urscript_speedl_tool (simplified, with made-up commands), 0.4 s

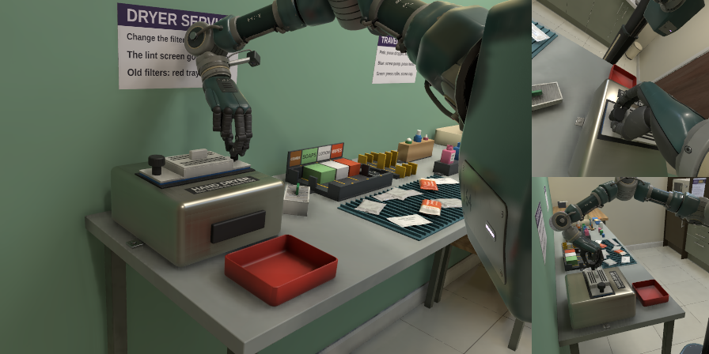R -47 216 871, 2 100 -1, 52 -2 -85, 20, tips 15 27 124, 24 63 126, 6 61 125, -9 41 57, -21 40 52. Base. Camera 372, 2 30 95, 100 -8 0

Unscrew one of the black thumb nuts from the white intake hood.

speedl(in_tool([0.003, 0.006, -0.003, 0.01, 0.01, -2.19]), a=5)
rq_move(241)
set_thumb([0.000, 0.000, 0.000])
set_index([0.000, 0.000, 0.000])
set_middle([0.000, 0.000, 0.000])
set_ring([-0.002, 0.002, -0.001])
set_little([0.000, 0.000, 0.000])
set_base([0.000, 0.000, -0.002])
